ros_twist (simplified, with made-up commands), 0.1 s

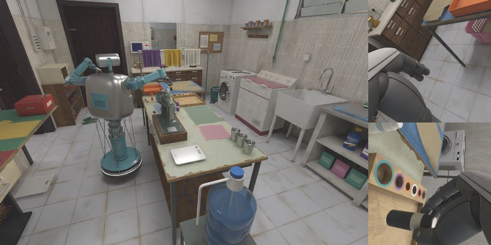R 632 -419 1003, -5 -64 -77, 100 -8 0, 20, tips 15 28 124, 21 63 125, 4 63 125. L 390 411 1096, 0 0 -100, -100 0 0, 96, tips 15 12 123, 21 -106 124, 4 -106 125. Base. Camera -1364 -1144 1576, 86 23 -46, 27 -96 1

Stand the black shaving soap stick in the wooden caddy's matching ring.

right_twist: {linear: {x: 0.000, y: 0.000, z: 0.000}, angular: {x: 0.00, y: 0.00, z: 0.00}}
right_gripper: {position: 0.005}
right_thumb: {thumb_x: 0.000, thumb_y: 0.000, thumb_z: 0.000}
right_index: {index_x: 0.000, index_y: 0.000, index_z: 0.000}
right_middle: {middle_x: 0.000, middle_y: 0.000, middle_z: 0.000}
left_twist: {linear: {x: 0.000, y: 0.000, z: 0.000}, angular: {x: 0.00, y: 0.00, z: 0.00}}
left_gripper: {position: 0.096}
left_thumb: {thumb_x: 0.000, thumb_y: 0.000, thumb_z: 0.000}
left_index: {index_x: 0.000, index_y: 0.000, index_z: 0.000}
left_middle: {middle_x: 0.000, middle_y: 0.000, middle_z: 0.000}
cmd_vel: {linear: {x: 0.261, y: 0.033}, angular: {z: 0.01}}
